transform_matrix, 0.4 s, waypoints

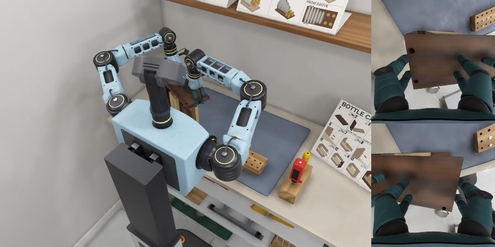R 414 158 342, 7 18 -98, -37 -91 -19, 89, tips 19 -53 131, 19 52 131, -19 51 131, -19 -53 131. L 480 305 336, -7 -19 -98, -37 -91 20, 89, tips 19 53 131, 19 -52 131, -19 -52 131, -19 53 131. Base. Camera -461 -561 1291, 53 47 -71, 60 -79 -8
right matrix: 0.926 -0.373 0.067 0.414 -0.378 -0.908 0.179 0.158 -0.006 -0.191 -0.982 0.342; gripper: 0.089; thumb: 0.019 -0.053 0.131; index: 0.019 0.052 0.131; middle: -0.019 0.051 0.131; ring: -0.019 -0.053 0.131
left matrix: 0.925 -0.374 -0.067 0.480 -0.380 -0.906 -0.188 0.305 0.010 0.199 -0.980 0.336; gripper: 0.089; thumb: 0.019 0.053 0.131; index: 0.019 -0.052 0.131; middle: -0.019 -0.052 0.131; ring: -0.019 0.053 0.131
base: 0.000 0.000 0.000

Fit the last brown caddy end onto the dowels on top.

right matrix: 0.933 -0.351 0.075 0.419 -0.359 -0.908 0.216 0.162 -0.008 -0.228 -0.974 0.332; gripper: 0.074; index: 0.019 0.039 0.132; middle: -0.019 0.036 0.132; ring: -0.019 -0.054 0.131
left matrix: 0.929 -0.364 -0.061 0.479 -0.369 -0.913 -0.175 0.302 0.008 0.185 -0.983 0.329; gripper: 0.074; index: 0.019 -0.037 0.132; middle: -0.019 -0.038 0.132
